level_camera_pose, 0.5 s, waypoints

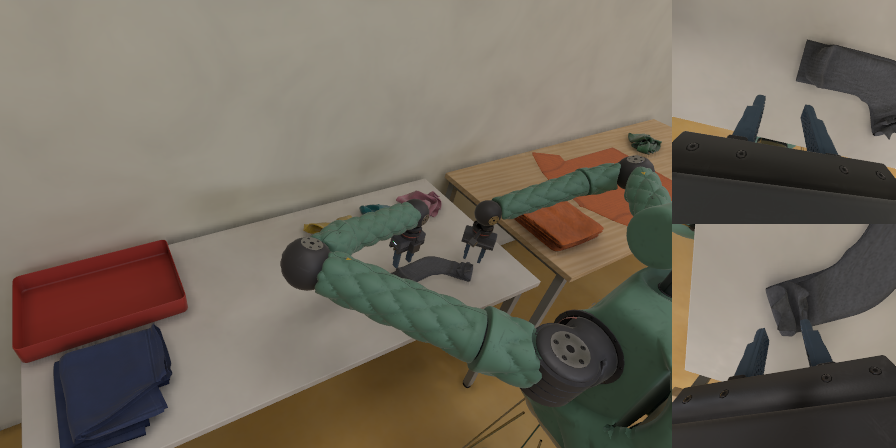R 602 1103 1165, 3 100 -1, -92 3 39, 41. L 314 1036 1055, 0 100 0, 84 0 54, 45. Base. Camera 1990, 6 65 76, 100 -9 0
R650776541503600499408503539041 L578759514500600500584500554045 B500500500

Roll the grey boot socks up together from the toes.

R663780536454587520420450534049 L579759514500600500584500554045
